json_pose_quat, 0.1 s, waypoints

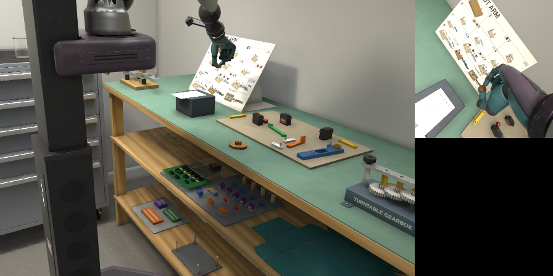R 553 205 1028, 0 1 -100, 91 42 1, 8, tips 18 31 107, 18 61 109, 7 45 63, -10 43 56, -22 42 51. Base. Camera -308 -997 1301, 53 77 -36, 83 -55 4
{"arm": {"position": [0.553, 0.205, 1.028], "rotation": [0.002, -0.539, -0.843, -0.004], "gripper": 0.008, "thumb": [0.018, 0.031, 0.107], "index": [0.018, 0.061, 0.109], "middle": [0.007, 0.045, 0.063], "ring": [-0.010, 0.043, 0.056], "little": [-0.022, 0.042, 0.051]}, "base": [0.000, 0.000, 0.000]}

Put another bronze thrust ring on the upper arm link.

{"arm": {"position": [0.529, 0.304, 1.028], "rotation": [0.001, -0.379, -0.925, -0.005], "gripper": 0.000, "thumb": [0.018, 0.036, 0.104], "index": [0.019, 0.054, 0.105], "ring": [-0.010, 0.044, 0.056], "little": [-0.021, 0.042, 0.051]}}
